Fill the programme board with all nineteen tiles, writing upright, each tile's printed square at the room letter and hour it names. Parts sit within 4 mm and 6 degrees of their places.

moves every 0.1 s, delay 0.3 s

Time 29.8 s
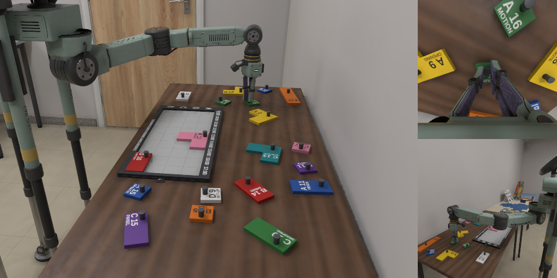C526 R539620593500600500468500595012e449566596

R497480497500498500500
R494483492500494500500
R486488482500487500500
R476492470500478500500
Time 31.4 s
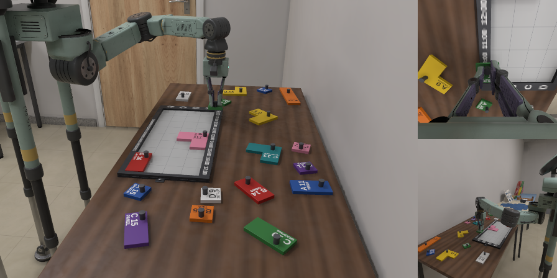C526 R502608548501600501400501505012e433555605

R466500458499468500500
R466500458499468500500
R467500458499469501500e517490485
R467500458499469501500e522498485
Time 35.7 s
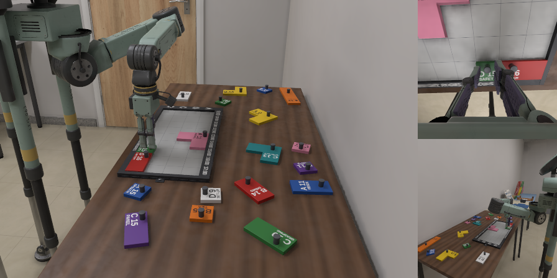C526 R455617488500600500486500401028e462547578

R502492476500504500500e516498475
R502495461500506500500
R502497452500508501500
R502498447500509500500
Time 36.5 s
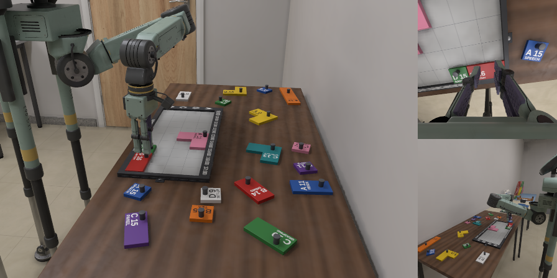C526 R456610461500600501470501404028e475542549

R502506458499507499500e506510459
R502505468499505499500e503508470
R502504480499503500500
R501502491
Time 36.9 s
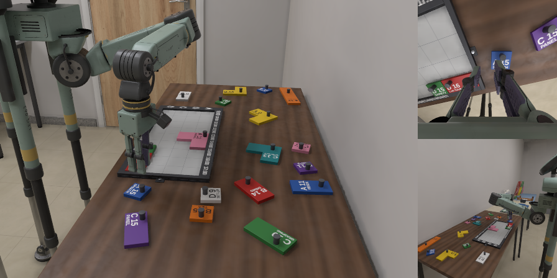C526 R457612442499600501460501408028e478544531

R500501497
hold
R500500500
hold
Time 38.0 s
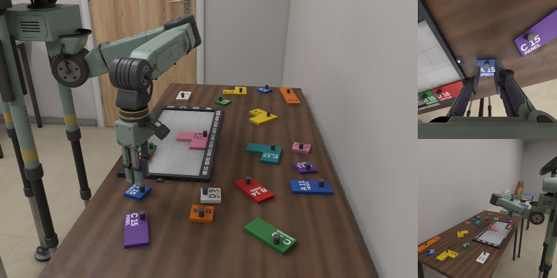C526 R458615434500600500457500410028e479547522

R500508500
R500504500
hold
hold
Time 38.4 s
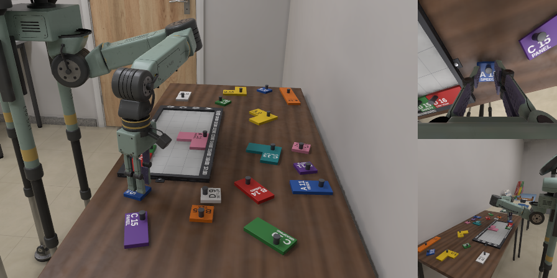C526 R458620435500600500457500410028e480549522

R500500500500501500472
hold
hold
hold
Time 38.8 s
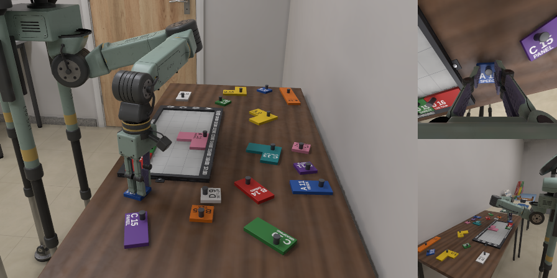C526 R458621435500600500457500410028e480550522

hold
hold
hold
hold
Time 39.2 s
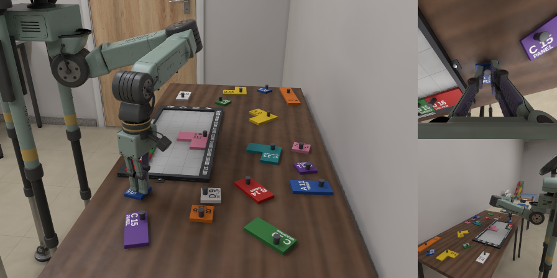C526 R458621435500600500456500410013e480550522

R500498500
R500493500
R500487500
R500481500
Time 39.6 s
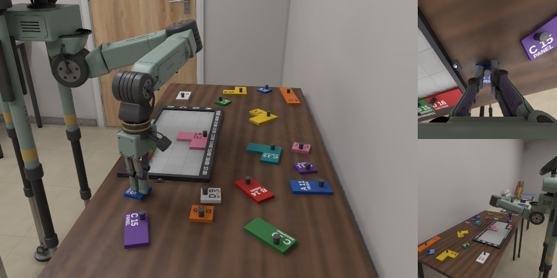C526 R458621435500600500456500410012e480550522

R501479501500499500500
R504481505
R508486511500498500500
R515491522500496500500
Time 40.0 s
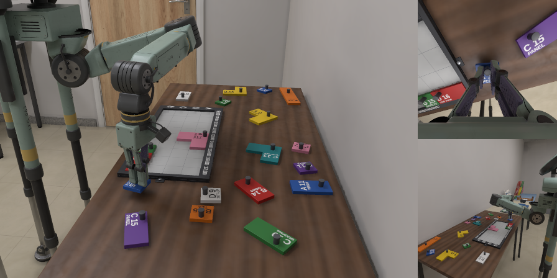C526 R458613435500600500456500410012e479546523

R523494533500494500500
R527497539500493500500
R527499539500493500500
R527500539501494500500e494506540
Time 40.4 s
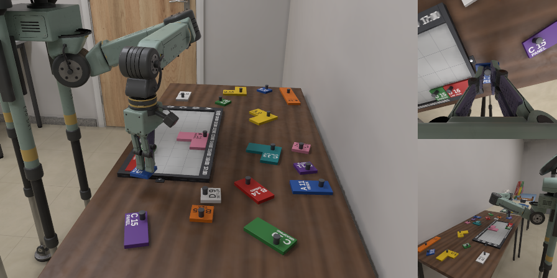C526 R463609442500600500461500408012e478544529

R527500540501494500500e492506539
R527502540500493500500
R527503538500493500500
R526504537501493500500
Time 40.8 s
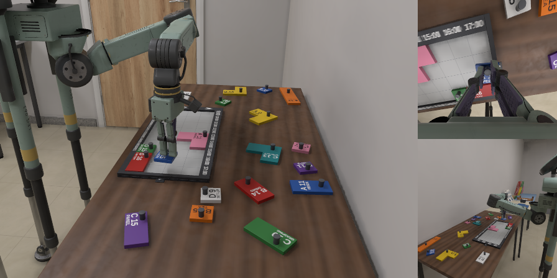C526 R475608460500600500470500405012e476545548

R524504534501494500500
R519504527500496500500
R513503519500497500500
R507502510501498499500
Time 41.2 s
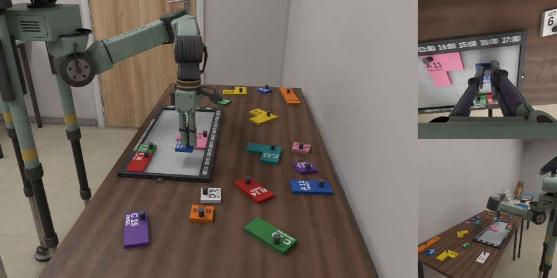C526 R487610476500600500480499402012e470547564

R503501504
R501501501
hold
R500500500
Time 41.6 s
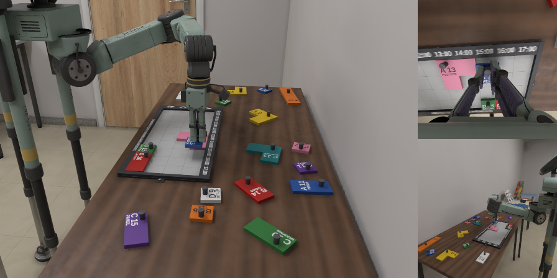C526 R492611483500600500484500401012e467548571

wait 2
R501505501500501500500
R501510502500503500500
R500512502
R500512501
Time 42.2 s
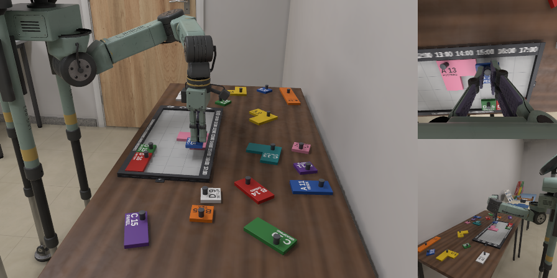C526 R492611484500600500484500401012e467548571

R500511500
R500509500
R501506501
R502504502
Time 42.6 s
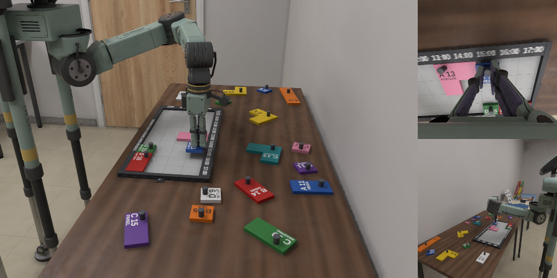C526 R492616484500600500481500402012e468551571

R502503502
R501502501
hold
hold
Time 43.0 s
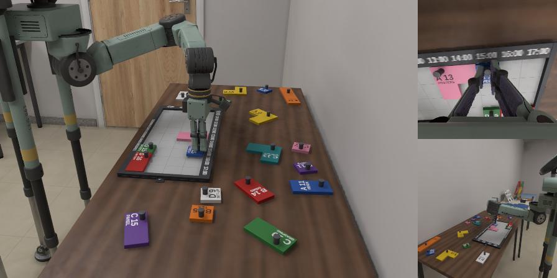C526 R493619485500600500481500402012e468552572

R500500500500500500516
hold
hold
hold
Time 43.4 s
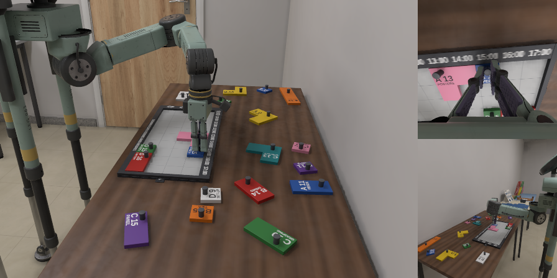C526 R493619485500600500481500402012e468552572

hold
hold
R500499500
R500495500
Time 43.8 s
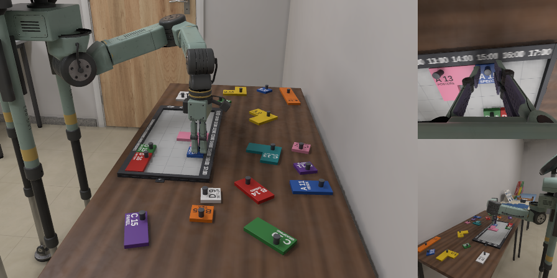C526 R493619485500600500481500402028e468552572

R500491500
R500487500
R501484499
R504486495500502500500
R509489488500505500500
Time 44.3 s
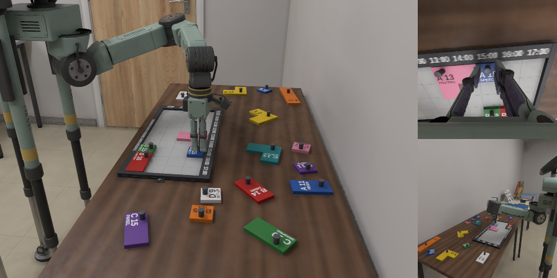C526 R493617485500600500481500402028e468551572

R518493476500510501500
R526495466500513500500
R529498461500515500500
R530500460500516500500
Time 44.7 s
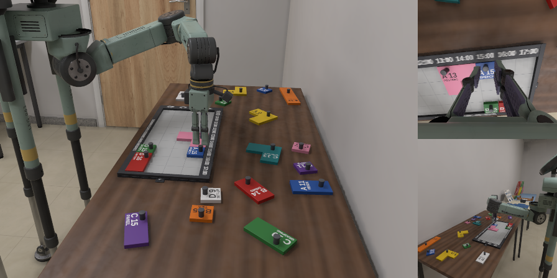C526 R496611481500600500476500403028e470549566

R531503460500516499500
R531504460499516499500
R529505461499515499500
R526506465500513499500
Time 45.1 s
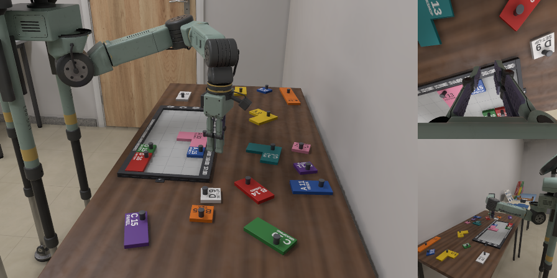C526 R507610467499600500457500410028e477551551

R521506472500511499500
R516505481499508499500
R509503489499504499500
R504502495500502499500
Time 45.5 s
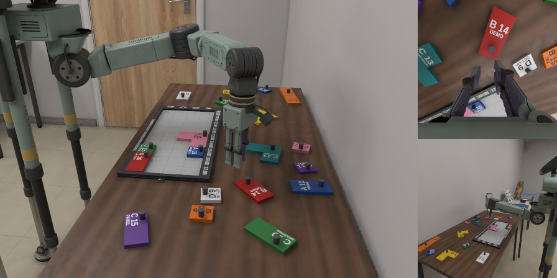C526 R519612450499600500438499421028e481555531

hold
hold
hold
hold
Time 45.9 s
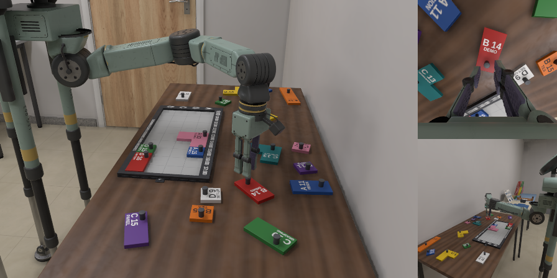C526 R524613444499600500432499426028e481557524

hold
R501505500
R502511500
R502515501
R501514501
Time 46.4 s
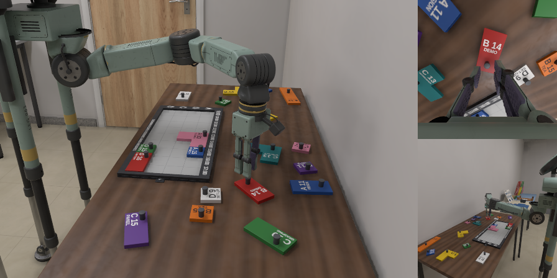C526 R524613444499600500432500426028e481557524

R501511500
R500507500
R500503500
R500501500
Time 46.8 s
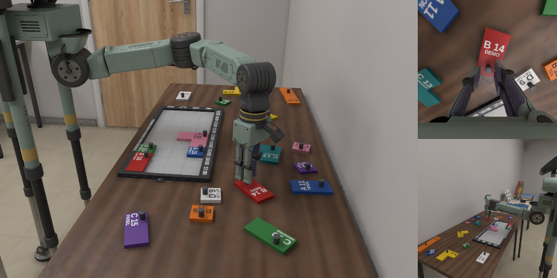C526 R525619445499600500432500426028e482559524

hold
hold
R500500500500500500472
hold
hold
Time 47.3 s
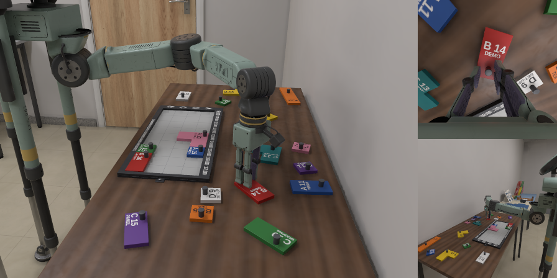C526 R525621445499600500432500426028e482560524

hold
hold
hold
hold
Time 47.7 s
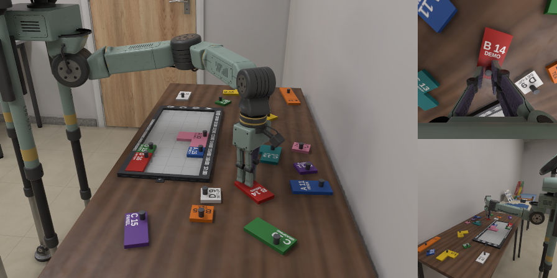C526 R525621445499600500432500426013e482560524

hold
R500498500
R500493500
R500487500
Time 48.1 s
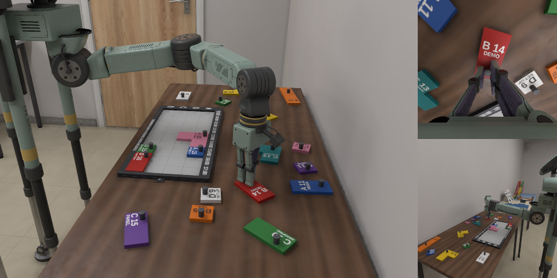C526 R525621445499600500432500426012e482560524

R500481500
R499479501
R494481505500498500500
R488485511500494500500
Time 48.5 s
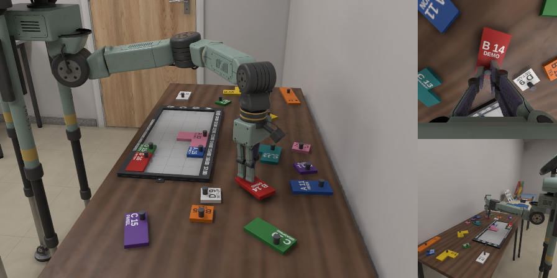C526 R525616445499600500432500426012e482558524

R477490522500489500500
R466494532500485500500e495493545
R460497537500483500500
R459499538500482501500
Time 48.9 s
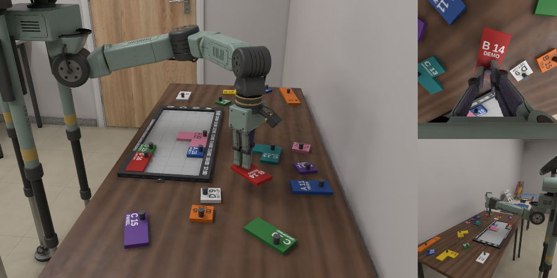C526 R519609450500600500439500421012e481553532

R459500538500482502500
R459501538500482502500
R459501538501482501500
R458500538501482501500
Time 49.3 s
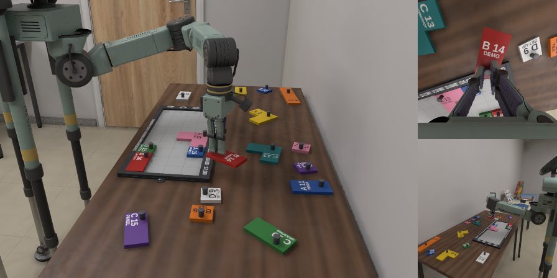C526 R501608466501600499462500408012e476550553

R458501538500481501500
R459503537500482502500
R461504537500483502500e472497537
R464504534500484501500e472499534
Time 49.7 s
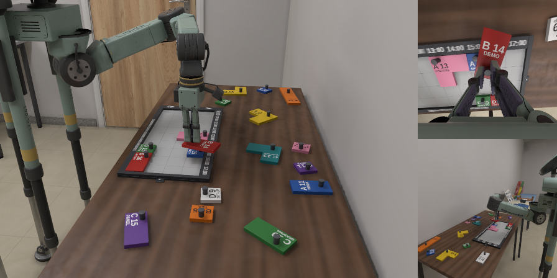C526 R486609480502600500485500401012e469546567

R471504526500487501500
R479504518501491501500
R489503510501495501500
R496502504
